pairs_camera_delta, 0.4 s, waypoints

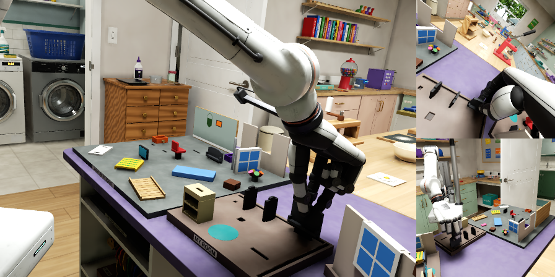R 196 129 697, -6 96 29, 83 -11 55, 0, tips 21 55 177, 34 76 179, 9 78 178, -14 61 79, -31 59 72. Base. Camera 378, 10 -96 -26

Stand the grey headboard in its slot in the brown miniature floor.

position x=-1 y=+10 z=+2 rotation rx=+0.0 ry=+0.0 rz=-0.1 grip=-1 thumb thumb_x=+3 thumb_y=+19 thumb_z=-6 index index_x=-3 index_y=-10 index_z=-4 middle middle_x=-1 middle_y=-9 middle_z=-4 ring ring_x=+0 ring_y=+0 ring_z=+0 little little_x=+1 little_y=+0 little_z=+0 | base forward=+0 left=+0 turn_left=+0.0
